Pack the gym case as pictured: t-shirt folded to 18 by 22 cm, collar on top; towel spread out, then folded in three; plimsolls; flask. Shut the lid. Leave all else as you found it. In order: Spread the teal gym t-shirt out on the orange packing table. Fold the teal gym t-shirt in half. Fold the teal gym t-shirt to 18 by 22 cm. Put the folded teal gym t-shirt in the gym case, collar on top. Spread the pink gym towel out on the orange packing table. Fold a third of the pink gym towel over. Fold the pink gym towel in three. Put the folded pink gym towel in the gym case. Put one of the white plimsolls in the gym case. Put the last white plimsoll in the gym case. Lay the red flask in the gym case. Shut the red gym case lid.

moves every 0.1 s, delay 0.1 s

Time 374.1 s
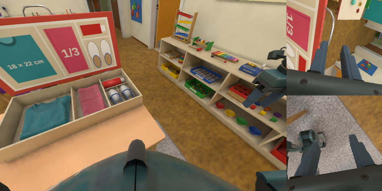C544 R597568305499600500600501502051e635535244 L405498369464567565468425558020e397487268 E497545

L498504502
L498505503
L498505503
L497504502
L497504502
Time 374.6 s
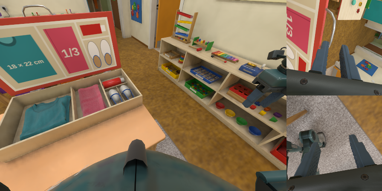C544 R597568305499600500600501502051e635535244 L404500370464567565468425559020e397488269 E497545

L497504503499500499500
L498505503
L498505503500500500497
L498504503
L498504503
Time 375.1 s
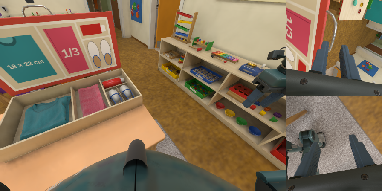C544 R597568305499600500600501502051e635535244 L402502372464567565468426559020e396489270 E497545

L498504503
L497504503500499500500
L497504503
L498504503
L498504503
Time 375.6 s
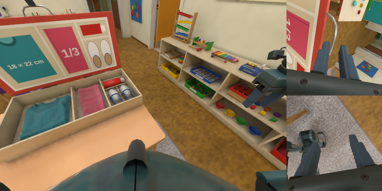C544 R597568305499600500600501502051e635535244 L401504373464567565467426559017e396490271 E497545

L498504504
L498504504
L498504503
L498504503
L498504504
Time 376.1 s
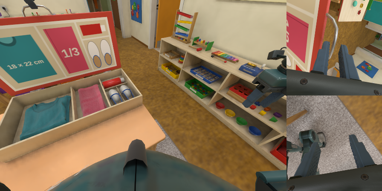C544 R597568305499600500600501502051e635535244 L400507375464567565467426559017e396491272 E497545

L498504504
L498504504
L498504504
L498503504
L498503503
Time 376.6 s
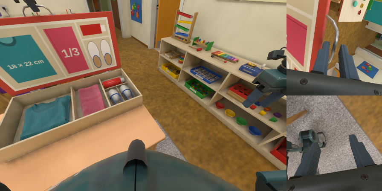C544 R597568305499600500600501502051e635535244 L399509377464567565467426559017e396492273 E497545

L498503503
hold
L499501502
L500501501
hold
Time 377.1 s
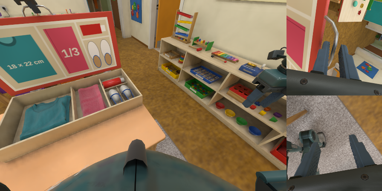C544 R597568305499600500600501502051e635535244 L398510379464567565467426559017e397493274 E497545

hold
L500501499500500500497
hold
L500501499500500500497
hold
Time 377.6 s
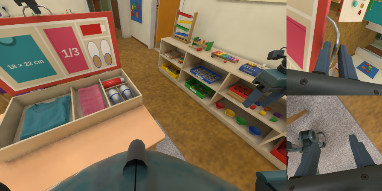C544 R597568305499600500600501502051e635535244 L398511379464567565467426559014e396493274 E497545

L500500500500500500497
hold
L500500500500500500497
hold
hold
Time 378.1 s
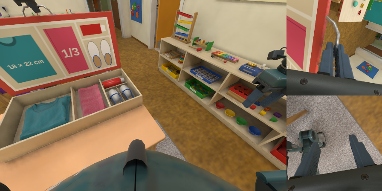C544 R597568305499600500600501502051e635535244 L398511379464567565467426559006e396493274 E497545

L502500496e499496495
L505500492
L506500489500500499505
L507500488
L508501486
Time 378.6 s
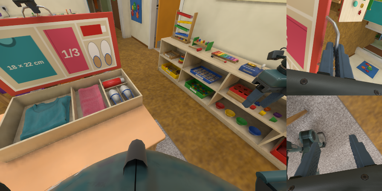C544 R597569305499600500600501502051e635536244 L400511376464567565468426559006e395492271 E497545

L509501484
L510502481
L512502479
L513503478e489506491
L513504477
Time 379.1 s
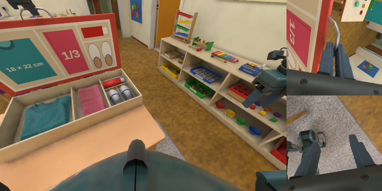C544 R597569305499600500600501502051e635536243 L405511366464567565467426559006e391491266 E497545

L514505476499500499500
L514506475
L514507475499500499500
L514508476498500498500
L513508478
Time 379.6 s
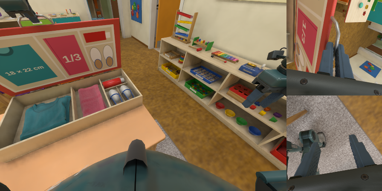C544 R597569305499600500600501502051e635535243 L412515353464568564467427559006e387493260 E497545

L512508479499500499500
L511507482499500499500
L509506484498500498500e495507499
L508506486
L507505488499500499500
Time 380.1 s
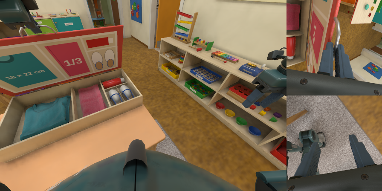C544 R597569305499600500600501502051e635535243 L418520343466571562466429562006e384495258 E497545

L507504489
L506503491499500499500
L504501494
hold
hold
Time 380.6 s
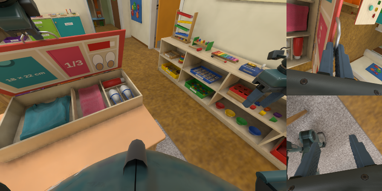C544 R597568305499600500600501502051e635535243 L421523338466572561465431563006e383496257 E497545

hold
L504500494
L506502490
L507503488
L508504487499500499500
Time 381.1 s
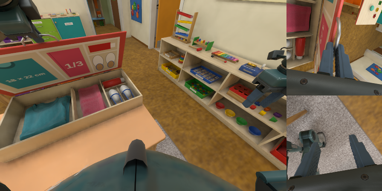C544 R597568305499600500600501502051e635535243 L422524336467572560465431563006e383496256 E497545

L509506486
L509507486499501499500
L509510484498501498500
L510512483496500498500
L511515481495500498500
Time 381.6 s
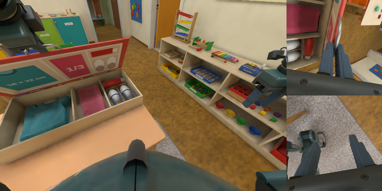C544 R597568305499600500600501502051e635535243 L426530328469575558464434565006e381498255 E497545

L511517480495500497500
L512520479494500497500e499500498
L512522480494500497500
L511524480493500496500
L511526480492500496500
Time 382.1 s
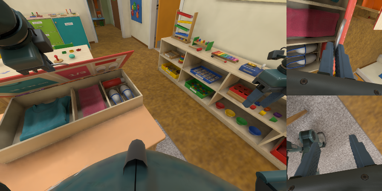C544 R597568305499600500600501502051e635535243 L431541319472582551460442571006e381498255 E497545

L511528481492500496500
L510529482492500496500
L509529484492500495500e498505503
L508528486492500496500
L507527488493500496500
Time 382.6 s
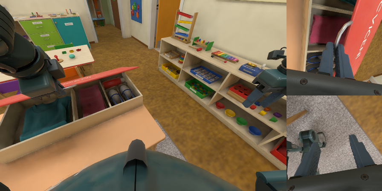C544 R597568305499600500600501502051e635536244 L437556309479590538456456579006e380502257 E497545

L506527489493500496500
L505524492494500497500
L504522493495500497500
L503519495496500497500
L502518496496500498500
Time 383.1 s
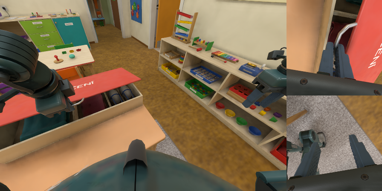C544 R597568305499600500600501502051e635535244 L439570304485595528454468583006e379506261 E497545

L502516497496500498500e500503504
L502515498497500498500
L501513498497500498500
L501511499
L500507500
